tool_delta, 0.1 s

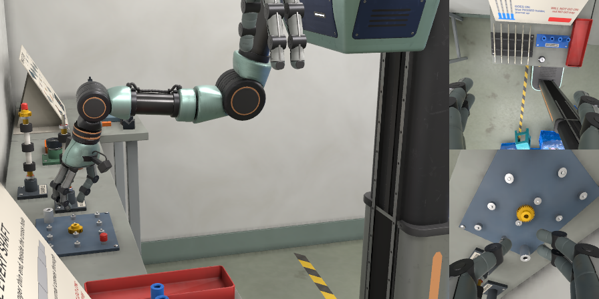R -334 505 1348, -26 96 10, -55 -6 -84, 32, tips 0 -25 146, 12 24 147, -12 25 147. L 49 97 775, 0 100 0, -27 0 96, 126, tips 0 75 145, 12 -74 147, -12 -74 147. Base. Camera 1436, 0 28 96, 100 0 0

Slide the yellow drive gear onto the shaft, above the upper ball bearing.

R502501503497500467501t500500500i500500500m500499500 L500500500 B500500500
